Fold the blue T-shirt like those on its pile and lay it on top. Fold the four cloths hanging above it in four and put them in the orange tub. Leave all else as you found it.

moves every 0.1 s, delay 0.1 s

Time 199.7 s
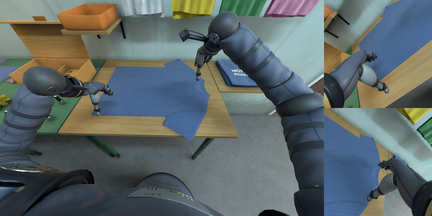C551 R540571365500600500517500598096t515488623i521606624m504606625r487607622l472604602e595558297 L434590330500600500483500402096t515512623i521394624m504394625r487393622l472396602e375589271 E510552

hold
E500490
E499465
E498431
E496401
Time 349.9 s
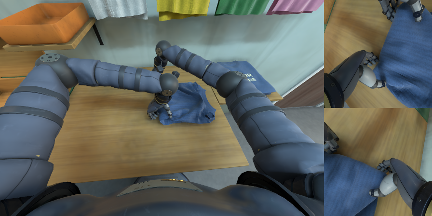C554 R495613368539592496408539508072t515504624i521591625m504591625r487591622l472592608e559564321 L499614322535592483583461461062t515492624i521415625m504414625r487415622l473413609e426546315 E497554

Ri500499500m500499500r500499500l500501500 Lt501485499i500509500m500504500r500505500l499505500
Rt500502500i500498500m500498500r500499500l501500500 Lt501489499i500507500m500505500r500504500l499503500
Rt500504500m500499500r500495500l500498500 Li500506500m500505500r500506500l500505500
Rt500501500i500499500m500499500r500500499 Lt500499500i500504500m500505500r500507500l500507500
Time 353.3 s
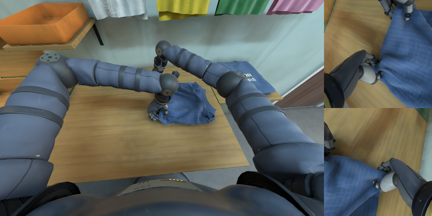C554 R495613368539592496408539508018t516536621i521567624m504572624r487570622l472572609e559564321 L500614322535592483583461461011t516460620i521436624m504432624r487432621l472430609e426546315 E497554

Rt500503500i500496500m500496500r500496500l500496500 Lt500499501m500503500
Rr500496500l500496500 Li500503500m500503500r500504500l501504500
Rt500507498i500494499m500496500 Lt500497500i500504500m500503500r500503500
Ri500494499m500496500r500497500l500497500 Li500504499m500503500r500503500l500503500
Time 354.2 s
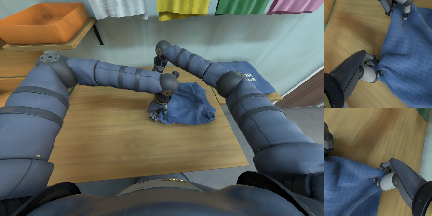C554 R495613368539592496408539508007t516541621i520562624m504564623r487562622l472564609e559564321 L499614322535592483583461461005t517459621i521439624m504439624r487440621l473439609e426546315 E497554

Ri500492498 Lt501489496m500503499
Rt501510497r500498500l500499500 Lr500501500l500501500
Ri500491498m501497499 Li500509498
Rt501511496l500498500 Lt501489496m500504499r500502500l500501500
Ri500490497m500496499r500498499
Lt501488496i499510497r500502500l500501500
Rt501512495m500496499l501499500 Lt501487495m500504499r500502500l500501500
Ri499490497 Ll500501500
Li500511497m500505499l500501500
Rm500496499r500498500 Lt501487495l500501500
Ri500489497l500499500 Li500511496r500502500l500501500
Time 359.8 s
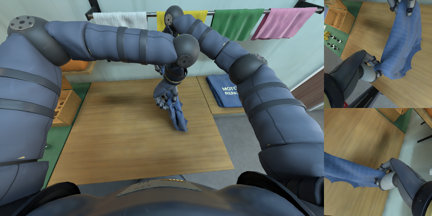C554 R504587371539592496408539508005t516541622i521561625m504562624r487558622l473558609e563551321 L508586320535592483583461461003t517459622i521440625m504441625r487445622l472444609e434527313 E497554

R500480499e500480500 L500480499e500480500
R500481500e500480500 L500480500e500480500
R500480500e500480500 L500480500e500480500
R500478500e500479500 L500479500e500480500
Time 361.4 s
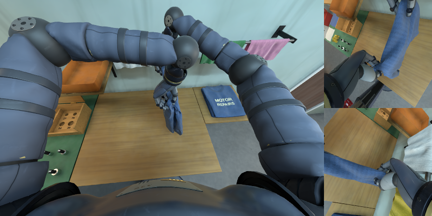C554 R504588371539592496408539508005t516541622i521561625m504562624r487558622l473558609e564550322 L508588320535592483583461461003t517459622i521440625m504441625r487445622l472444609e434527314 E497554

R500499500
hold
hold
hold
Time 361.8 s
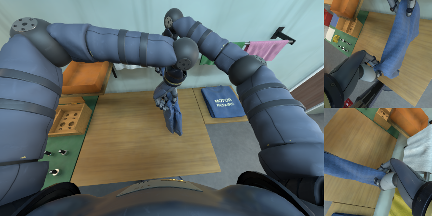C554 R504589371539592496408539508005t516541622i521561625m504562624r487558622l473558609e564550321 L508588320535592483583461461003t517459622i521440625m504441625r487445622l472444609e434527314 E497554

hold
hold
R502499500500503501500 L496500499500502500500
R504499499500506501500 L491500499501506501500
R506500498501510502500 L487500499501509502500
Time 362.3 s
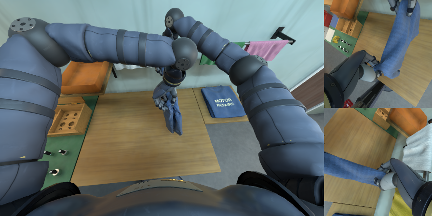C554 R504588371538592495408538511005t516541622i521561625m504562624r487558622l473558609e564551321 L507588320535592482582461459003t517459622i521440625m504441625r487445622l472444609e433527314 E497554

R507500497501512502500 L484499499501512502500
R509500496501513503500 L483499498502513502500
R508500496501514503500 L483500498502513502500
R508500495501514502500 L483500499502513502500
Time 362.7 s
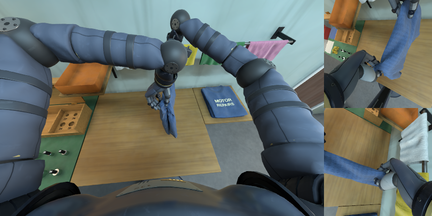C554 R508589369533594490410535528005t516541622i521561625m504562624r487558622l473558609e571552320 L500589319528594479575465444003t517459622i521440625m504441625r487445622l472444609e427527313 E497554

R507499494501514502500 L483500499502513502500
R507500494501513503500 L483500498502513502500
R507500494501513503500 L484500498502513502500
R507500493501514502500 L484500499502513502500
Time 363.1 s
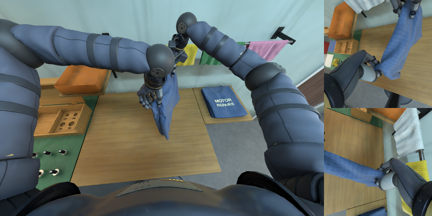C554 R511589366526595485418530548005t515541622i521561625m504562624r487558622l473558609e580555318 L491589319520595477561469427003t517459622i521440626m504441625r487445622l472444609e417526310 E497554

R506500492501514502500e516500494 L484500500502513502500
R506500492502514502500e516498494 L484500501502513502500
R507500491502513502500 L484500502502513502500
R507500490502513502500 L485500503502513501500
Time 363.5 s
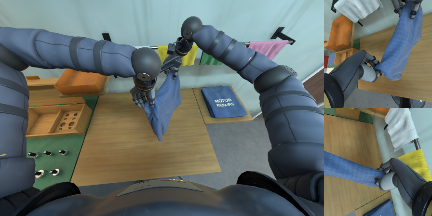C554 R513589363520596483427527563005t515541622i521561625m504562624r487558622l473558609e585555316 L485589319514596476549473417003t517459622i521439626m504441625r487445622l472444609e412527308 E497554

R506500489502514502500 L485500504503513501500
R506500488502514502500 L485501505503513501500
R505501487502513501500 L485501506503513501500
R504501487502513501500 L486500506502513501500e482500489
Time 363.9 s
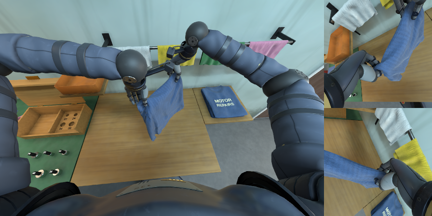C554 R515590358514597482441523578005t515541622i521561625m504562624r487558622l473558609e592556313 L478590322508597478531477408003t518458622i521439626m504441625r487445621l472444609e403528305 E497554

R503500487502514501500 L487500506502513501500
R503500487502514501500 L488500506503513500500
R502500487502514501500 L488500506503513500500
R502500486502513501500 L488500506503513500500
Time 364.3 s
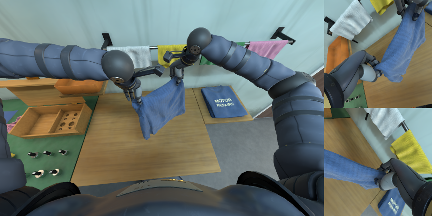C554 R516590353508598483458519589005t515541622i521561625m504562624r487558622l473558609e595557310 L473590325503598481513481403003t518458622i521439626m504441625r487445621l472444609e395529300 E497554

R501500486502513500500 L489501507503513500500
R501501485503514500500 L490501508503513500500
R500501485503514500500 L490500508503513500500
R500501484502513501500 L490500508503513500500
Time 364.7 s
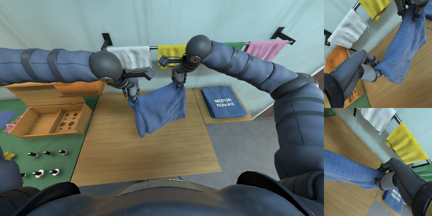C554 R516590347504599486477515596005t514541622i521561625m504562624r487558622l473558609e597557309 L468590328499599485493485401003t518458622i521439626m504441625r487445621l472444609e388532295 E497554

R499500484502513501500 L491500508503513500500
R499500485502512500500 L492500508502511499500
R499500487502511499500 L493500508502510499500
R499500490502508500500 L495500506502508500500e493500493
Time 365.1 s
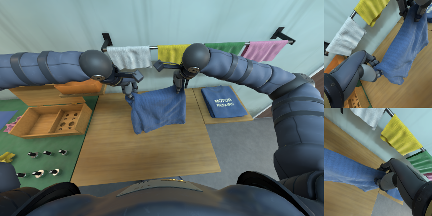C554 R516590340501599489495511599005t514541622i521561625m504562624r487558622l473558609e596558310 L464591332498599488475488404003t518458622i521439626m504441625r487446621l472444609e382534290 E497554

R499500493501505500500 L497500504501505500500
R500500496
R500500498500501500500 L500500500500501500500
hold
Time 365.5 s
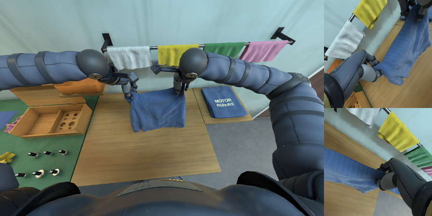C554 R515591338500600490502510600005t514541622i521561625m504562624r487558622l473558609e594558311 L463591333497599490469490406003t518458622i521439626m504441625r487446621l472444609e380535288 E497554

hold
hold
hold
hold
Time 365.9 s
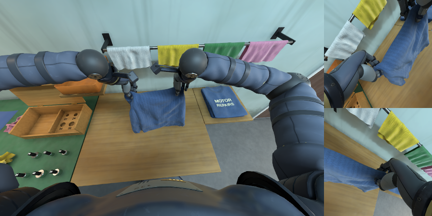C554 R515591338500600490502510600005t514541622i521561625m504562624r487558622l473558609e594558311 L463591333497599490468490406003t518458622i521439626m504441625r487446621l472444609e380535288 E497554

hold
hold
hold
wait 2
B497500500
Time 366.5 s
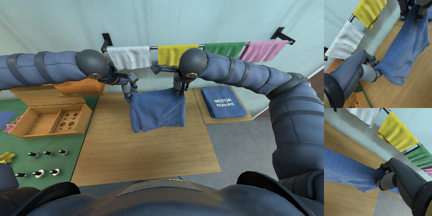C554 R515591338500600490502510599005t514541622i521561625m504562624r487558622l473558609e594558311 L463591333497599490468490406003t518458622i521439626m504441625r487446621l472444609e380535288 E497554

B489500500
R501499499 B479500501
B468500502
B458500503
